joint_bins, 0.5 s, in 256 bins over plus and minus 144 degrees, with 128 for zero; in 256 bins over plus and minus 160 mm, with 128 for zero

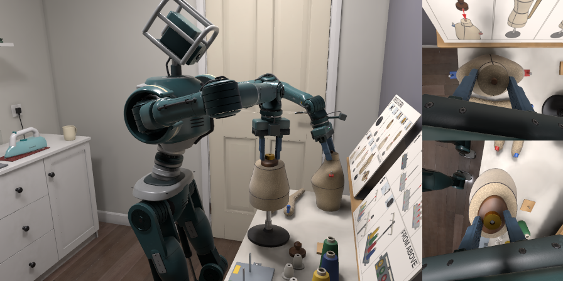R joints 106 27 -97 111 -76 86 -37, 381 -57 1090, -1 -1 -100, 87 50 -1, 40. L joints 98 52 -106 96 -98 63 36, 556 260 1014, 34 -6 -94, -19 -98 0, 55. Torso joints 463. Base. Camera 607 -1141 1437, -36 90 -26, 93 36 -2

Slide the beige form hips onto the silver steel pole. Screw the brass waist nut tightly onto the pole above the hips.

125 128 131 128 126 131 75 93 128 128 128 128 128 128 128 94 128 128 128 128
